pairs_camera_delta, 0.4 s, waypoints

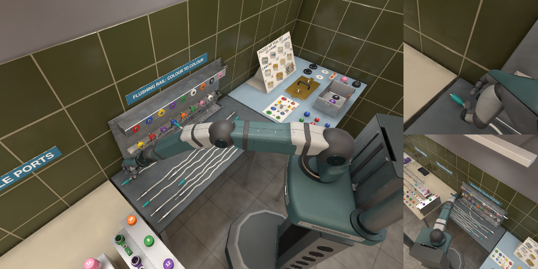R -357 206 1083, -23 83 52, -79 -47 40, 7, tips 18 31 107, 18 63 108, 7 43 74. Base. Camera 983, 1 -66 -75

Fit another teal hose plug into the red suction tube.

position x=-5 y=+30 z=+21 rotation rx=+0.4 ry=-0.2 rz=-0.8 thumb thumb_x=+0 thumb_y=+0 thumb_z=+0 index index_x=-1 index_y=+0 index_z=+0 middle middle_x=+0 middle_y=+0 middle_z=+0 | base forward=+0 left=+0 turn_left=+0.0
